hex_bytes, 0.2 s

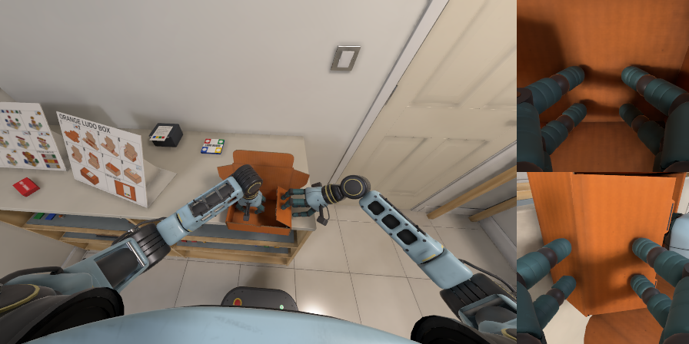R 113 556 284, -72 69 8, -69 -72 8, 49, tips 19 -33 131, 19 32 131, -19 34 131, -19 -33 131. L -29 627 318, 1 99 11, -99 0 12, 29, tips 19 23 131, 19 -23 131, -19 -23 131, -19 23 131. Base. Head 4 52. Camera 1447, 0 78 62, 100 0 0

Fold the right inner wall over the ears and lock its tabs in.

8008008008008008008AD800800800800800800800800800800800800800800800800800800B19800800800800800800800800800800800800800800800800800
